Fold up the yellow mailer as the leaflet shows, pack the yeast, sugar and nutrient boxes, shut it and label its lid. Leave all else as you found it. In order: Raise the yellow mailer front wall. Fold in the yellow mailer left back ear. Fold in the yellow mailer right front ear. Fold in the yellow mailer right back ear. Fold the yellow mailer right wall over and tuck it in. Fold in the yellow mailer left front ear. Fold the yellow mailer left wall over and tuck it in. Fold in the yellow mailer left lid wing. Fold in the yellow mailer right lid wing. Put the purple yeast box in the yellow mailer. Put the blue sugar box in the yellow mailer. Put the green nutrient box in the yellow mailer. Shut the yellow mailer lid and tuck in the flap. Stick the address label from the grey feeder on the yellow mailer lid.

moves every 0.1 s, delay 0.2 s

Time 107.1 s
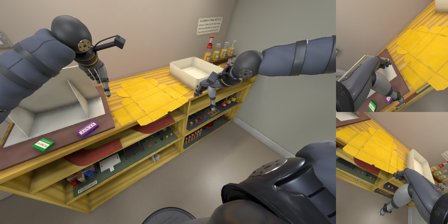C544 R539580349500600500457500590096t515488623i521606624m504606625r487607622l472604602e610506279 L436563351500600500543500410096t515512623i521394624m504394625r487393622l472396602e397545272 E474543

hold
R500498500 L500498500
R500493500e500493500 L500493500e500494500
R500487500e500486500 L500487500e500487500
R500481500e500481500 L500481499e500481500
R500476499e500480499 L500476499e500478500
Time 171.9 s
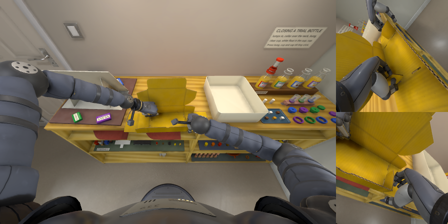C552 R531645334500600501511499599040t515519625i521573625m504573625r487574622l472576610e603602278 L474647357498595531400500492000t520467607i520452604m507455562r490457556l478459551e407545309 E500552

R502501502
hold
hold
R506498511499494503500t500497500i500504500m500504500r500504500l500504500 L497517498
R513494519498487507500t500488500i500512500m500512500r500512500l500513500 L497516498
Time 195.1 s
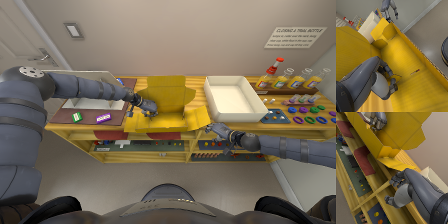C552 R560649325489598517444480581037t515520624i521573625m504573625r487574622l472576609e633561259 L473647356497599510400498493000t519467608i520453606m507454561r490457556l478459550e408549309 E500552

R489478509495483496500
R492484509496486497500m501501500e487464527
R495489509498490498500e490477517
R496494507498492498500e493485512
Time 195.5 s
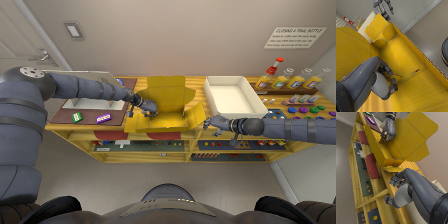C552 R557640326491599509428487568037t515520624i521573625m504573625r487574622l472576609e630550267 L473648356497599510400498493000t519467608i520453606m507454561r490457556l478459550e408549309 E500552

R496494507499492498500e494490509
R495494507499492499500e495493507
R493495508499490500500e496499506
R492494510500489500500m499501499e500506502
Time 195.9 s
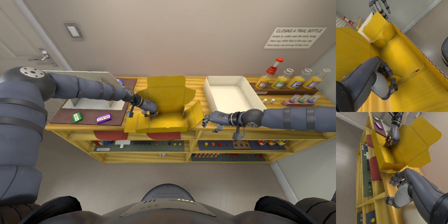C552 R555637328492599507420489559038t515520624i521573625m505573625r487574622l472576609e627542273 L473647356497599510400498493000t519467608i520453606m507454561r490457556l478459550e408549309 E500552

R491494509500488501500e502515500
R490493511500485502500m499501500
R488493513500483503500
R487495515501482504500
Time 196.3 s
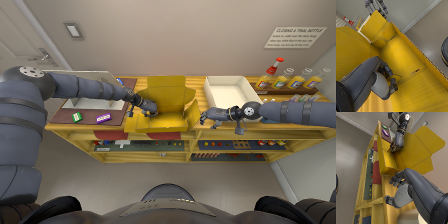C552 R551634331489599505410488543038t515520624i521573625m504573625r487574622l472576609e627547274 L473648356497599510400498493000t519467608i520453606m507454561r490457556l478459550e408550309 E500552

R486496517502482505500
R485498518502483507500
R484499519501483509500
R484500519501485511500
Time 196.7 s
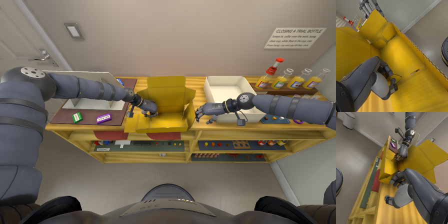C552 R545631337481598504404480518038t515520624i521573625m504573625r487574622l472576609e624556279 L473648356497599510400498493000t519467608i520453606m507454561r490457556l478459550e408550309 E500552

R484501520501486512500
R486502520500488514500e481531516
R488503520499490515500m500500501e480534513
R493504513499494510500e486523508
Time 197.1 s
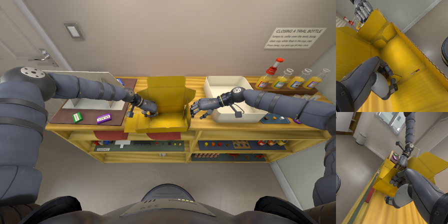C552 R538630344463593499407463497037t515520624i521573625m504572625r487574622l472576609e616567287 L473648356497599510400498493000t519467608i520453606m507454561r490457556l478459550e408550309 E500552

R497502507
Rm500502500
hold
Rm500503500
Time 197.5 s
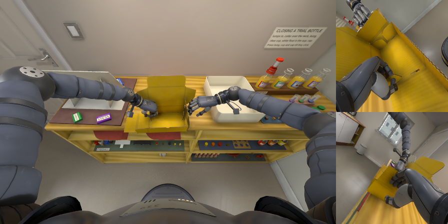C552 R536630347454589496411454492037t515520624i521573625m504572626r487574622l472576609e613572289 L473648355497599510400498493000t519467608i520453606m507454561r490457556l478459550e408549309 E500552

hold
L498513498
L498506498
Rm500503500 L498502498
L498502498
hold
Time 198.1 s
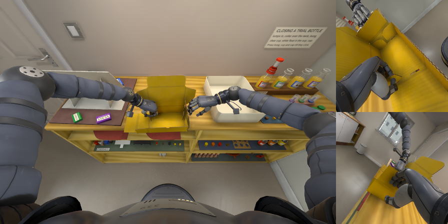C552 R536630346455589496411455493038t515520624i521573625m504573625r487574622l472576609e613572288 L473647355497600509400497494000t519467608i520453606m507454561r490457556l478459550e408548308 E500552

hold
Rm500501501 L499506498
Rm500500501 L499512499
L499516499
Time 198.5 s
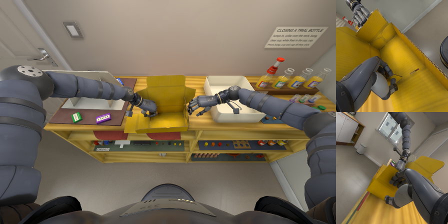C552 R537630346455589496411455493038t515520624i521573625m504574625r487574622l472576609e613572288 L473647354497600508400498494000t519467608i520453606m507454561r490457556l478459550e408549308 E500552

L498516499
hold
hold
R491503508500502503500e496510500
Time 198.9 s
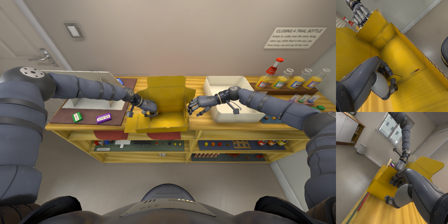C552 R537630347455589496411455493038t515520624i521573625m504574626r487574622l472576609e613572289 L473648355497600509400498494000t519467608i520453606m507454561r490457556l478459550e408549310 E500552

R484504512499504506500m500500499e491519502
R480506512499503506500e488521503
R479508511500502504500e487519504
R480511510e486517505
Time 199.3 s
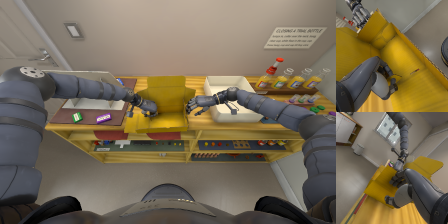C552 R532630349450586498414450496037t515520624i521573625m504572625r487574622l472576609e610578290 L473648355497600509400498493000t519467608i520453606m507454561r490457556l478459550e408549310 E500552

R481513509499500499500i500505501m500502501e485515505
R485513507500500493500
R489512505500500488500i500506501
R492511504501500484500i500504501
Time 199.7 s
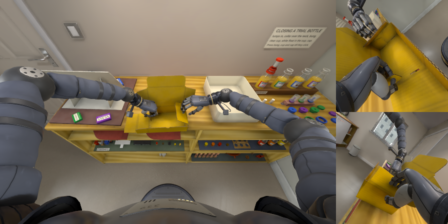C552 R525633352448586498414448496037t515520624i521570625m504573625r487574622l472576609e604583292 L473648355497600509400498493000t519467608i520453606m507454561r490457556l478459550e408549310 E500552

R493511503501500481500i500500501m499502502
R493511503500500479500t500501500i500499500
R494512502500500479500t500506499i500496499m500500501r500495500l500495500
R495513502500500480500t500508499i500496499m500498500
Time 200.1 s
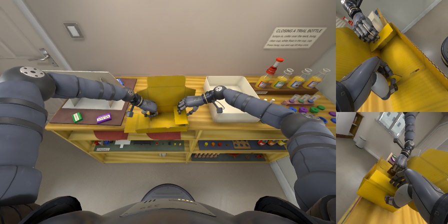C552 R523637353469595499405469496039t515520624i521575626m504573625r487574622l472576609e602576297 L473648356497600509400498493000t519467608i520453606m507454561r490457556l478459550e408549310 E500552

R495513502501500480500e485477517
R496514502500500479500
R496515502500500481500
R497515502500500487500t500508499
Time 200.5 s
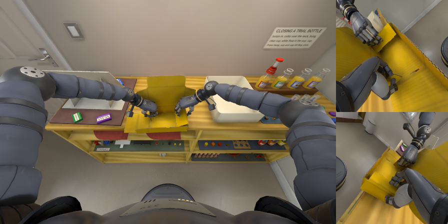C552 R522639353497600501400497496035t515521624i521570625m504573625r487569622l472571609e596567304 L473648356497600509400498493000t519467608i520453606m507454561r490457556l478459550e408549310 E500552

R499512502t501509499m500499500
R501510502499500498500t501511499
R502511502t501513498i500498500m500497500r500499500l500498500
R501511501t501513497i500497499m500497499r500498500
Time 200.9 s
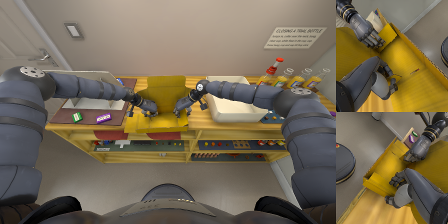C552 R522642353512599501401512496034t515521624i521570625m504572625r487569622l472571609e593565306 L473648356497600509400498493000t519467608i520453606m507454561r490457556l478459550e408549310 E500552

R501510501500500499500t501514497i500496499m500496499l500498500
R501509502t501515497i500496500r500498500l500498500
R502509502t502515497i500496500m500497500
R502509502t502515497i500496500
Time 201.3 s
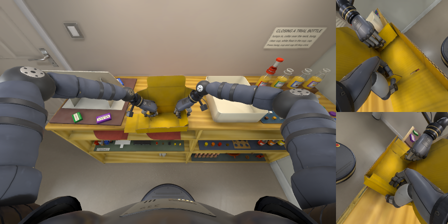C552 R523644353513599501401513497029t515525623i521567624m504570624r487567622l472569609e593565306 L473648356497600509400498493000t519467608i520453606m507454561r490457556l478459550e408549310 E500552

R502509502t502516496i500494499m500496499r500498500l500499500
R503509501t502517496i500493499m500495499
R504509502t502518495i499492498r501496499
R504510502t502518495i499491498m500494499r501495498l500499500
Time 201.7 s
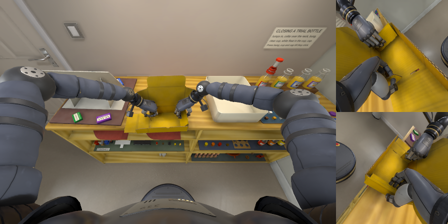C552 R523644353513599502401513497025t515527623i521567625m504569625r487567622l472568609e593565306 L473648356497600509400498493000t519467608i520453606m507454561r490457556l478459550e408549310 E500552

R504510502t502519494i499490497m500493498
R504510502499500499500
Rt502521494i500489497
hold
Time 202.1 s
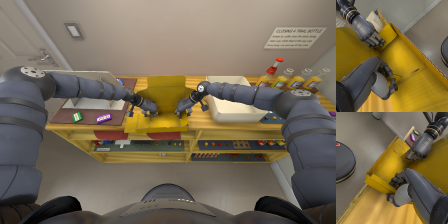C552 R524644353513599502401513496023t515529623i521566625m504568625r488565622l472567609e594566306 L473648356497600509400498494000t519467608i520453606m507454561r490457556l478459550e408549310 E500552

Rt503522493i500488497m501492497
Rt503523492i499487496
hold
Rt503525491i499486496m500491497r500495499
hold
Rt503527490i500485495 Lt501486492i503513490m500501502
L498513499t500495497i501505497m500500501
Rt504528489i500484495m501490496r501494498 L498510499t500501500i500499500
Rt504529488i499484495 L498507499t500502500i500498501
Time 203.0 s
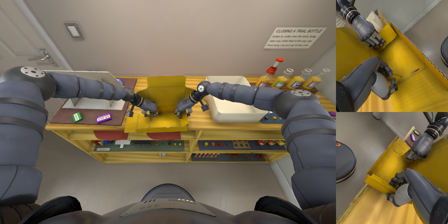C552 R524644353513599502401513496022t515530623i521566624m504568625r487565622l472566609e594566306 L473648356497600509400497494000t519467608i520453606m507454561r490457556l478459550e408549310 E500552

Rt504530488i499483495m500489496 L498504499t500504500i499497502
R503509501t503531487r500494498 L499501500t500504500i499496502
L499497500t499510500i497483501m500501504r500502504l501502502
L500485499t497518500i497476500m500502507r500501504l501502505
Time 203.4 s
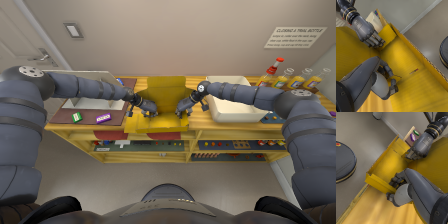C552 R524644353513599501401513496021t516530623i521566625m504568625r488565622l472566609e594565305 L473647354497600508400498494004t519471608i519450607m507454561r490457556l478459550e408549309 E500552

L501473498t497521508i496474506m500501507r500502507l500501504e492482495
L503468495499498499500t498520515i497474517m500502508l500501506e490479493
L505471491498496498500t499518514i498480516m500501506r500500503e490479492
L510477483497490495500t501510508i500488509m500501505r500500502l501500504
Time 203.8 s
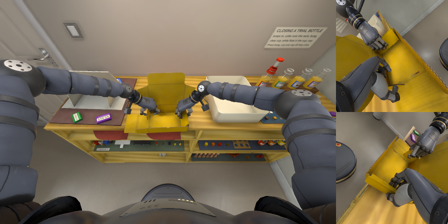C552 R524644352513599501401513496021t516531623i521565625m504567625r487565621l472566609e594565305 L474637352498600507400498493041t516493616i515420616m507456569r490460563l478461555e405542307 E500552

L515484474496484493500t500502502i501495502r500500502l501500502
L521491465495478490500t500496500
L525496459494475488500t499497500r500500502
L528500458494475488500
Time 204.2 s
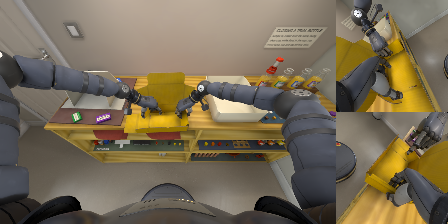C552 R525644352513599501401513496021t516531623i521565625m504567625r487565621l472566609e594565305 L480629341507600503405507471055t516501624i515407625m507457574r490459565l479461559e403532304 E500552

L530503462496476489500e515498507
L535507469498479491500e514516512
L538512475500483494500e514535516
L539515481502487495500e518546517
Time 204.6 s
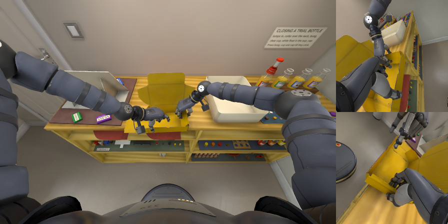C552 R524644353513599501401513496021t516531623i521565625m504567625r487565621l472566609e594565305 L494630324523597502423519440054t515500624i515406625m507457574r490459566l479461559e408530306 E500552

Ri499483494 L537519487502489497500e515554514
Re499504500 L529524494502493498500e510558507
L519528500e503551501
L508519503e500531498
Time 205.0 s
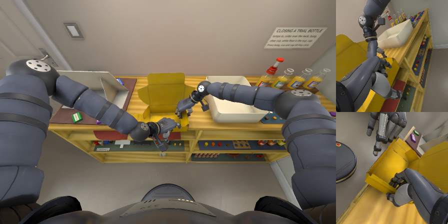C552 R524644352513599501401513496021t516531623i521565625m504567625r487565621l472566609e594566305 L509638317526596508434524429054t515500624i515406625m507457574r490459566l479461559e415552312 E500552

L502507503e498512498
Rt504533486m501491497r500495499
L500501502
Rt503530488i500485495
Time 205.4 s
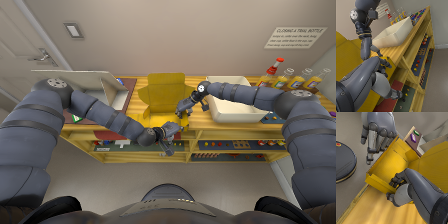C552 R525644353513599501401513496021t516531623i521565625m504567625r487565622l472566609e594566305 L511642318527596509434525429054t515500624i515406625m507457574r490459566l479461559e415560311 E500552

Rt502524491i500488496m500493497r501496499 L500501505
Rt502520493i500490497m500494498 L500501509
Rt501517495i499492498m500495499 L500501510
Rt501515496i499493498m500496499r500497499 L500501510
Rt501514496i499494498 L499501511500499500500
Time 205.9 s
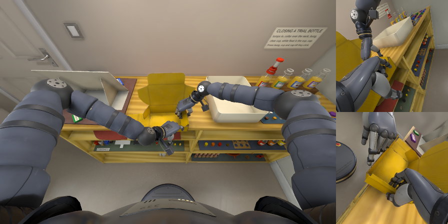C552 R525644353513599501401513496021t516530623i521566625m504567625r488565622l472566609e594566305 L511642319527596509434525429054t515500624i515406625m507457574r490459566l479461559e415560311 E500552

Rt501513497i500494499m500497499 L499501512
Rt501512497i500495499 Li498496499
Li497494498
Rt501511497r500498499 Li496492498
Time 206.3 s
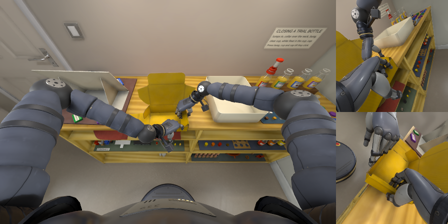C552 R525644353513599502401513496022t515530623i521566625m504567625r487565622l472566609e594566305 L511642322527596509434525429051t515500624i518412627m507457574r490459566l479461559e414560311 E500552

Rm500498499 L500501507i496490498
L501494504i495489498
L503485502i495488498e505484503
L506479504499498501500i496488498e507478504
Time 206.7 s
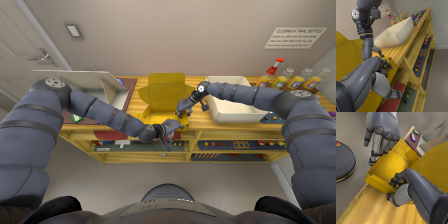C552 R525644353513599502401513496022t515530623i521566625m504568625r487565621l472566609e594566305 L511642321527596509434525429051t515500624i516412626m507457574r490459566l479461559e414559311 E500552

Rt501510498i500495499m500498500r500499500 L508477508499496501500i497487497e511477505
Re500501500 L510483513498491501500e517481506
L512493512495487502500i502502500
L513496513495486503500i503507502
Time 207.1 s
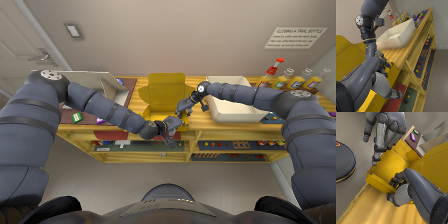C552 R525645353513599502401513496022t515530623i521566625m504567624r487565621l472566609e594566305 L513635322526596509436524427056t515500624i513402624m507457574r490459566l479461559e417552312 E500552

L513497514495486504500
L513497513495485504500e523499505
Re498499501 L511497513495486503500e517507503
L507499508497491502500i500501500e509508502
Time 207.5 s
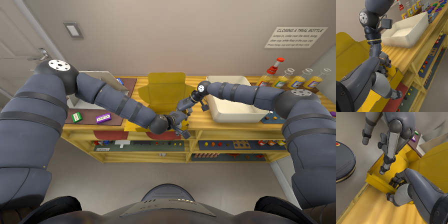C552 R524644353513599502401513496022t515530623i521566624m504567625r487565621l472566609e594565305 L519632328520598506453515413054t515500624i515406625m507457574r490459566l479461559e429548315 E500552

Re501505500 Le503504501
hold
hold
hold
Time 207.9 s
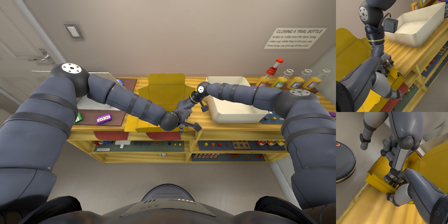C552 R524645353513599502401513497022t515530623i521566624m504567625r487565621l472566609e594565305 L521631330517598505462511408053t515500624i515407625m507457574r490459566l479461559e432550315 E500552

hold
L500500500
L500499499
hold
hold
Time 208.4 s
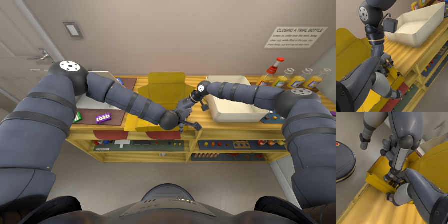C552 R524644353513599502401513496022t515530623i521566624m504567625r487565621l472566609e594565305 L521630330517598505462511408053t515500624i515407625m507457574r490459566l479461559e432549315 E500552

hold
L500504502500501500500
L499507503e495510500
Re499503500 L498509504500502500500e492515499
L498509504e492516498
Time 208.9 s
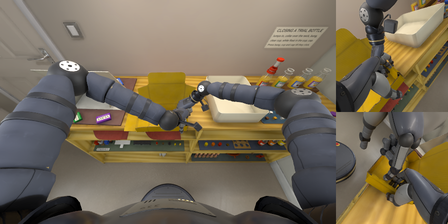C552 R524644353513599502401513496022t515530623i521566624m504567625r487565621l472566609e594565305 L521631330517598505461511408053t515500624i515407625m507457574r490459566l479461559e431551315 E500552

L498509503e496511499
Rt502510497r501498500 L498510500
L498512498
L498515499
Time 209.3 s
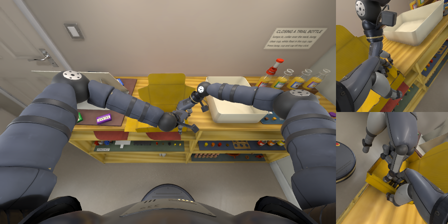C552 R525646353513599501401513496021t515530623i521566624m504567625r487565621l472566609e594565305 L520635331517598505460511409053t515500624i515407625m507457574r490459566l479461559e429556315 E500552

L497519499
L496522499
L496525500i501505502
L497527501i501508502
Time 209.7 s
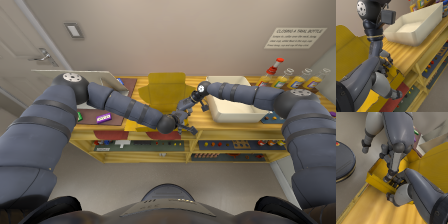C552 R525645354513599502401513497021t515530623i521566624m504567625r488564622l472566609e594565306 L520635331520598509460516410056t515500624i515402624m507457574r490459566l479461559e428559315 E500552

L497526502i500510503
Rt504512497i500497500 L497524504i499514503
L498516506i498517503
L500508507i498519503e509488503
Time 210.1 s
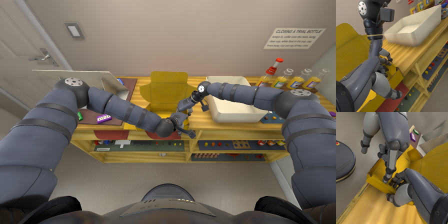C552 R525645354513599502401513497022t515529623i521565624m504566625r488563622l472566609e595565306 L520637331522597512460520411059t515500624i517396624m507457574r490459566l479461559e427562315 E500552

L502502507i497519502e510482504
Rt504512497i500495499m500498500r500498499l500498500 L504497505i499516501
L502491503
L501486501
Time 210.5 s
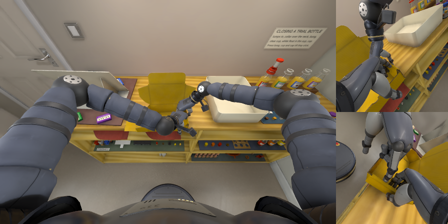C552 R525645353513599502401513497021t516530623i521565625m504567625r488564622l472566609e594565305 L520635331520597509460517410054t515500624i515406626m507457574r490459566l479461559e428558315 E500552

L500489500i500496500
L500495500i500490499
Li501490499
hold
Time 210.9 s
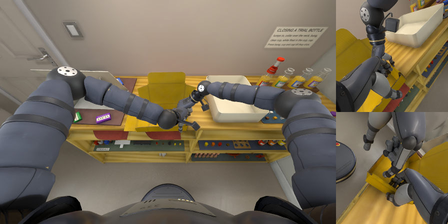C552 R525644353513599501401513496021t516530623i521566625m504566625r488564621l472565609e594565305 L520630331517598505460512409049t515500624i515415626m507457574r490459566l479461559e428553315 E500552

Rt503510498i500496499r500499500 L496499501t500503500i500494500
R502506499t502508498i500497499 L476491499500499500500t500511499i500488499e479488495
R502505500t502507499m500499500 L455484499500496501500t500512498i500488498e460480490
R501504501t502506499i500498500 L443488506501489502500e457485487
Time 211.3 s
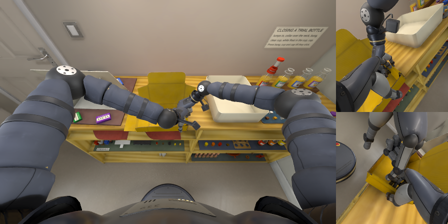C552 R524644353513599501401513496021t516530623i521566625m504566625r488564622l472565609e594565305 L518629331517598505460511409056t515502624i515405625m507457574r490459566l479461559e424550314 E500552

R501504502t502505499m500499500 L441497513502481504500t500503499i500497499e465496487
R501504502t502505499i500498500 L442503518502476506500t500501500e473500489
Ri500499500m500501500 L443505521502474507500e480500491
Rt501505499r499500500 L443504523503473507500e483501492
